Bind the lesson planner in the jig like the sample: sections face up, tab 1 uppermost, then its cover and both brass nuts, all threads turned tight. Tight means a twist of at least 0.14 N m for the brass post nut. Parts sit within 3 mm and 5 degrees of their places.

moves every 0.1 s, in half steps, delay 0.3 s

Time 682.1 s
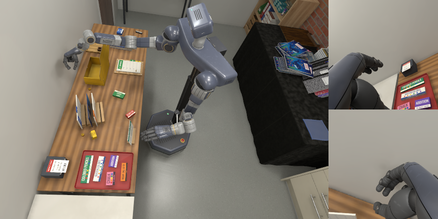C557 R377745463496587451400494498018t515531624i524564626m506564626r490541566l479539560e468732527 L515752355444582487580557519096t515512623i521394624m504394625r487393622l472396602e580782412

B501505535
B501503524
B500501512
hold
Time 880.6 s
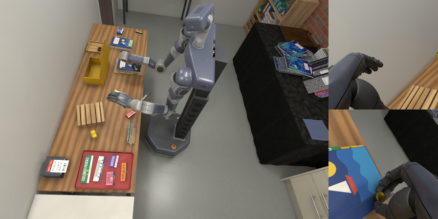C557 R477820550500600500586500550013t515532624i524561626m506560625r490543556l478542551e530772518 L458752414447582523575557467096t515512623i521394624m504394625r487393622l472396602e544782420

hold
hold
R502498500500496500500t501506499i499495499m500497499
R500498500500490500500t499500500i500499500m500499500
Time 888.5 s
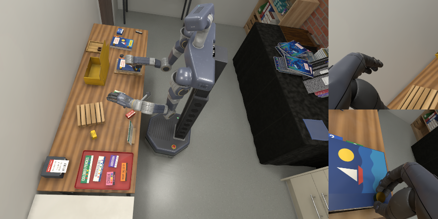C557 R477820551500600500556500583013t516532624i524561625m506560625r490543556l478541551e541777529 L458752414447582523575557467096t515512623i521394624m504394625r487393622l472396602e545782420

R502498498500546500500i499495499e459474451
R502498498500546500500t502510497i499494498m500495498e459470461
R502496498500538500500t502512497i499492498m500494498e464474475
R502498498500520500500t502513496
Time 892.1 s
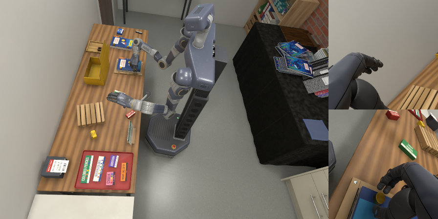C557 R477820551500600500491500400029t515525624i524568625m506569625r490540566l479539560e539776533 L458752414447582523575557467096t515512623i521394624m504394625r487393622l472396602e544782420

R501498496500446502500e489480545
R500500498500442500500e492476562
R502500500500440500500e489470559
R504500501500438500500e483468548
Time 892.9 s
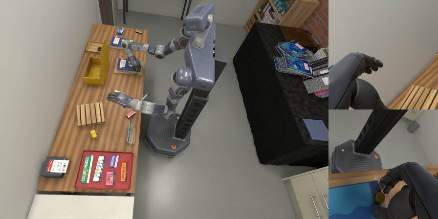C557 R477820551500600500575500434029t515525624i524568625m506569625r490540566l479539560e528765551 L458752414447582523575557467096t515512623i521394624m504394625r487393622l472396602e544782420

hold
Rm500499500
Rt500509500i500492500m500495500
Rt500510500i500491500
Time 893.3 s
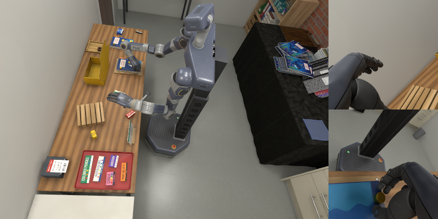C557 R477820551500600500578500438029t515525624i524568625m506569625r490540566l479539560e527763553 L458752414447582523575557467096t515512623i521394624m504394625r487393622l472396602e544782420

Rt500504500i500496500m500495500
Rt500499500i500499500m500495500
Rt500504498i499498499m500498499
Rt501510497i499495499m500497498r500500498l500500498
Rt501511497m500497498r500500497l501500497
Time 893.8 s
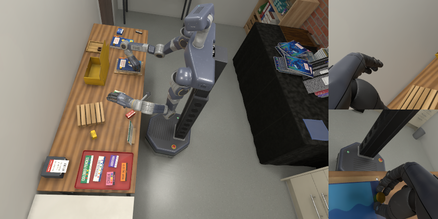C557 R477820551500600500578500438018t515530625i524563625m506563625r490540566l479539560e528763553 L458752414447582523575557467096t515512623i521394624m504394625r487393622l472396602e544782420

Rt501508498
R502498498500510500500t501509498r500500497l501501497
R502498498500528500500r500500497
R502498498500556500500l500500498
R502500498500588500500r500500497l500500498
R502500498500606500500
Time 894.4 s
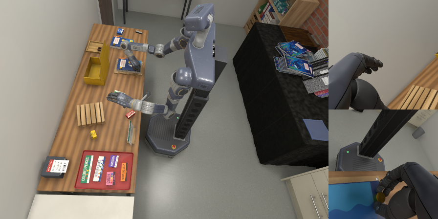C557 R477820551500600500576500435015t515531624i524562625m507562625r490540563l479540557e528764553 L458752414448582523575557467096t515512623i521394624m504394625r487393622l472396602e544782420

R504498499500610500500t502510497i499495498m499497499r500501497l500501498
R502498498500612500500t502512497i499494498m499496499l500501498
R503500496500612498500t503513496i499493498m500495498
R503500496502610498500m500496498r500501499l500501498
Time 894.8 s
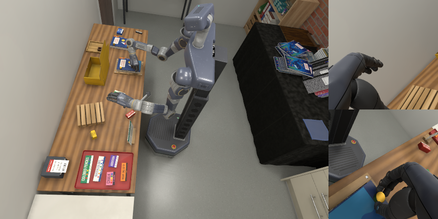C557 R477820551500600500527500404015t514532624i524562625m507562625r490540559l479540554e537770550 L458752414448582523575557467096t515512623i521394624m504394625r487393622l472396602e544782420

R503498496502610500500t503514496i499493498
R503500496502612500500r499501499
R501500496500612498500
R501500496500604498500
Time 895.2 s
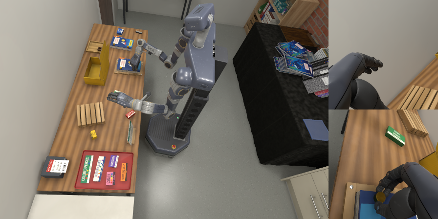C557 R478820552500600500446500416014t514532624i524561625m506561624r490541557l478541552e554780538 L459751414448582523575557467096t515512623i521394624m504394625r487393622l472396602e544782420

R501500496502596500500r500502499
R501500496504590501500
R501500496502586498500
R500500498502582498500
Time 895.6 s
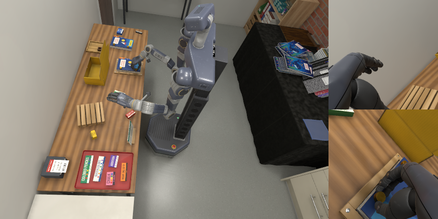C557 R478820551501600499402501482014t513533624i524561625m506561624r490542556l478542551e570782524 L459751414447582523575557467096t515512623i521394624m504394625r487393622l472396602e544782420

R500500498502584498500
R500500498502586500500t504510497m500496499
R500500500502590500500t504512497i498492497
R500500500500598498500
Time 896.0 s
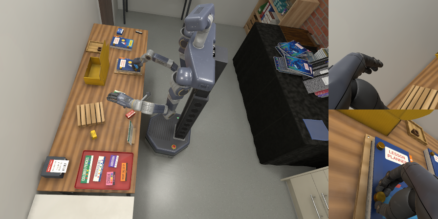C557 R478820551500600499411501546014t514533624i524561625m506562624r490543556l478542551e576782521 L458752414447582523575557467096t515512623i521394624m504394625r487393622l472396602e544782420

R500500500500608498500t504513496
R500500500502612498500
R500498500502608500500
R500498500500584500500
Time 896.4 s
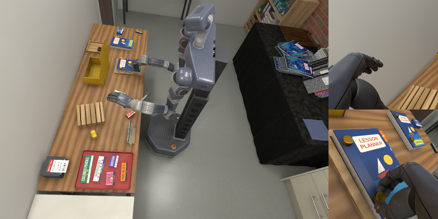C557 R478820551500600499460501592014t514533624i524561625m506561625r490543556l478542551e567782526 L459752414447582523575557467096t515512623i521394624m504394625r487393622l472396602e544782420

R502498500500556500500
R502498500498542500500
R502498500498538500500t503511497m500498499
R500498500500538500500t503509498i499493499m500499500
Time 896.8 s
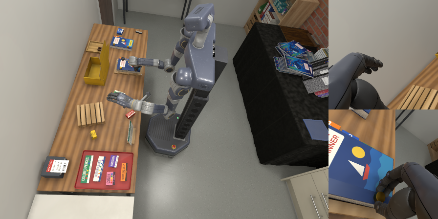C557 R477820551500600501534500594014t514532624i524561625m506561625r490543556l478542551e547779530 L458752414448582523575557467096t515512623i521394624m504394625r487393622l472396602e544782420

R500498502500538500500i499493498e465486481
R500498502500540500500e464486454
R502498500500542500500t503511497m500497499e462480444
R502498500500544500500t503510497m500498499e459476449
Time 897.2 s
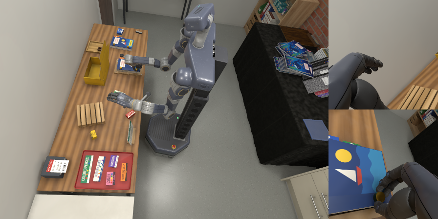C557 R477820551500600500560500580014t515532624i524562625m506561625r490543556l478542551e539776529 L458752414447582523575557467096t515512623i521394624m504394625r487393622l472396602e544782420

R502498500500546500500t503509497e457472461
R502498498500540500500e463474472
R502498498500524500500
hold
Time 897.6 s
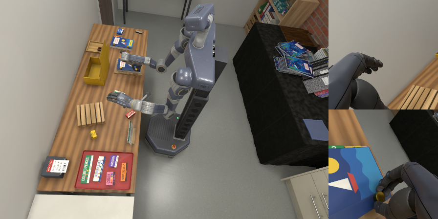C557 R477820551500600500582500557014t515532624i524562625m506562625r490543556l478542551e531772519 L458752414447582523575557467096t515512623i521394624m504394625r487393622l472396602e544782420

hold
R502498500500496500500t501506499i499495499
R502498500500490500500t500502500i500498500m500499500
R502498500500476500500t500499500i500501500m500501500
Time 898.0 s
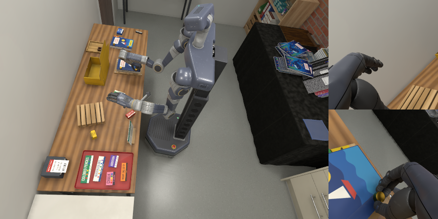C557 R477820550500600500592500540014t515532624i524562625m506562625r490543556l478542551e526769515 L458752414447582523575557467096t515512623i521394624m504394625r487393622l472396602e544782420

R504498501500460502500t500498500i500502500m500503500
R504498503500434502500t500497500i500503500m500504500
R504500503500410500500t500496500i500504500m500505500
R504500503500398500500t500495500i500504500m500504500r500499502l500499501
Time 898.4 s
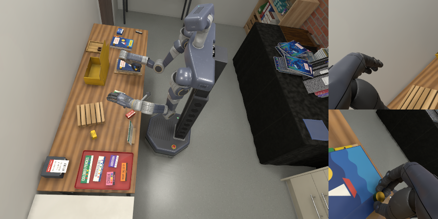C557 R477820550500600500588500548016t516532624i525563626m506562625r490543556l478542551e528770515 L458752414447582523575557467096t515512623i521394624m504394625r487393622l472396602e544782420

R504500503500396500500i499503500m500503500r500498506l500498505
R504500501498396500500r500498504l500498504
R502500500498396500500r500498506l501499506
R502500500500396502500r500499505
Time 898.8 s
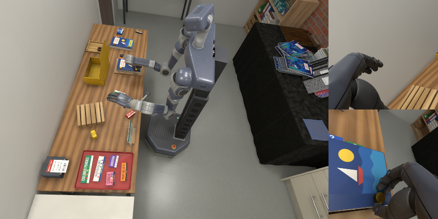C557 R477820551500600500544500590025t515527624i525567626m506567625r490543556l478542551e544778517 L458752414448582523575557467096t515512623i521394624m504394625r487393622l472396602e544782420

R502500500500396502500r500499505l501500504
R504500501498400500500r500500502
R504500501498408500500r500500501
R502500502500438502500
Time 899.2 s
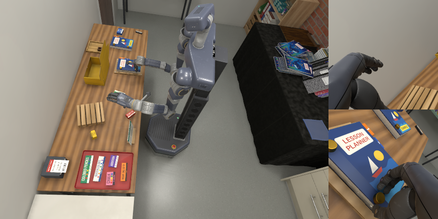C557 R477820551500600500467500594029t515525624i524569626m506569625r490540563l479539557e565782522 L458752414448582523575557467096t515512623i521394624m504394625r487393622l472396602e544782420

R500500502502474502500
hold
hold
hold
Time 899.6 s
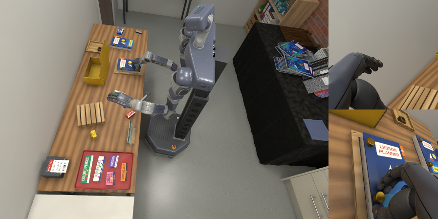C557 R478820551500600500417500556029t515525624i524569626m506569625r490540566l479539559e576782523 L459752414447582523575557467096t515512623i521394624m504394625r487393622l472396602e544782420

hold
R504500501
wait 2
R502502500t500502500i500497499m500498500
R500502500t500505500i500493499m500495500
